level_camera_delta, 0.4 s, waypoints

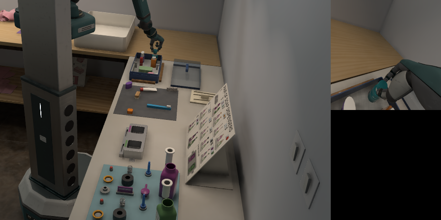R 25 921 2294, -10 98 18, 87 0 49, 11, tips 17 28 124, 15 65 125, 7 45 62. Base. Camera 1026, 5 51 86, 100 -10 0

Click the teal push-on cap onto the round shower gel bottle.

R501503498499499500489t500517495i503482494m500500500
